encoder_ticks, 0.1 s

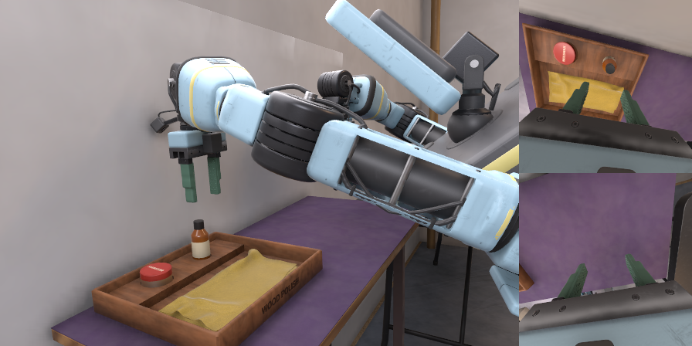R joints 153 62 -83 114 -66 111 -108, 437 -310 151, 0 0 -100, -25 -97 0, 70. L joints 151 5 -92 46 107 -106 28, 640 74 163, -1 0 -100, -26 -97 0, 58. Torso joints 220. Base. Camera 289 733 327, 33 -93 -18, -94 -32 -6
3794,2753,1102,3343,1297,3313,817,70,3761,2110,999,2577,3266,847,2368,58,220,0,0,2048

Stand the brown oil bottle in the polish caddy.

3793,2753,1102,3342,1296,3313,816,70,3791,2194,1013,2724,3298,835,2441,58,220,0,0,2048
